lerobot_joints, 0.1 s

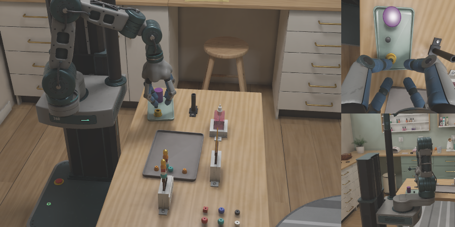R joints -14 -90 4 116 0 54 50, 137 377 882, -2 10 -99, 59 80 7, 41, tips 0 -30 158, 30 0 157, 0 30 158, -30 0 157. Torso joints 486. Base. Camera 1625 595 1791, -83 -10 -54, -11 99 -2
{"j1.pos": -13.7, "j2.pos": -90.5, "j3.pos": 4.5, "j4.pos": 116.1, "j5.pos": 0.3, "j6.pos": 53.6, "j7.pos": 50.0, "grip.pos": 25, "thumb_x.pos": 0.0, "thumb_y.pos": -29.7, "thumb_z.pos": 157.6, "index_x.pos": 29.6, "index_y.pos": 0.0, "index_z.pos": 157.4, "middle_x.pos": 0.0, "middle_y.pos": 29.8, "middle_z.pos": 157.8, "ring_x.pos": -29.6, "ring_y.pos": 0.0, "ring_z.pos": 157.4, "t1.pos": 486.1, "forward.pos": 0.0, "left.pos": 0.0, "turn_left.pos": 0.0}

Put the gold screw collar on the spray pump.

{"j1.pos": -15.7, "j2.pos": -89.9, "j3.pos": 6.7, "j4.pos": 115.3, "j5.pos": 0.2, "j6.pos": 57.7, "j7.pos": 48.5, "grip.pos": 25, "thumb_x.pos": 0.0, "thumb_y.pos": -29.7, "thumb_z.pos": 157.6, "index_x.pos": 29.7, "index_y.pos": 0.0, "index_z.pos": 157.3, "middle_x.pos": 0.0, "middle_y.pos": 29.9, "middle_z.pos": 157.7, "ring_x.pos": -29.9, "ring_y.pos": 0.0, "ring_z.pos": 157.4, "t1.pos": 486.1, "forward.pos": 0.0, "left.pos": 0.0, "turn_left.pos": 0.0}
